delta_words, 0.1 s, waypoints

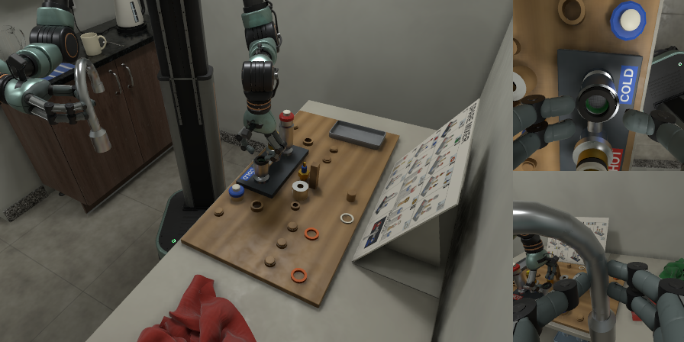R -352 350 637, 97 17 -18, -18 0 -98, 13, tips 0 -15 144, 12 15 145, -12 14 145. L -6 605 797, 0 100 0, -87 0 49, 39, tips 0 29 130, 12 -27 130, -12 -27 130. Base. Camera 717, -2 64 77, 100 3 0

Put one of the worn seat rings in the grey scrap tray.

R right 1 tipaway 0 close 13t500531482i500470483m500470484 L down 14 ccw 1 open 4t500502499i500497501m500497500 B500500500
